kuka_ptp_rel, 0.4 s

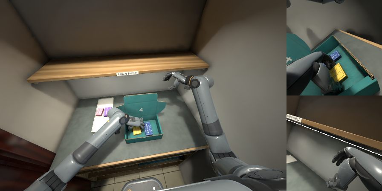R joints 13 25 8 114 54 -64 -1, 625 -243 1125, 34 45 -83, 85 23 47, 52, tips 17 13 123, 27 81 125, 6 81 125, -16 81 121. L joints 17 25 -41 105 55 -69 -42, 449 -4 874, 0 -3 -100, -3 100 -3, 50, tips 17 -16 124, 27 -83 125, 6 -82 125, -16 -81 121. Torso joints 767. Base. Camera 131 -11 1525, 71 -9 -70, -13 -99 0

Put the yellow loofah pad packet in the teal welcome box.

R: PTP_REL {A1 -0.10, A2 -0.01, A3 0.02, A4 0.25, A5 -0.06, A6 -0.06, A7 0.10}
R: GRIP(52.1)
L: PTP_REL {A1 -0.16, A2 0.08, A3 -0.02, A4 0.14, A5 -0.07, A6 0.07, A7 -0.03}
L: GRIP(55.0)
L: SET_thumb({thumb_x -0.7, thumb_y 10.2, thumb_z 0.8})
L: SET_index({index_x 0.0, index_y -5.7, index_z 0.2})
L: SET_middle({middle_x 0.0, middle_y -5.0, middle_z 0.1})
L: SET_ring({ring_x 0.1, ring_y -5.0, ring_z 0.1})
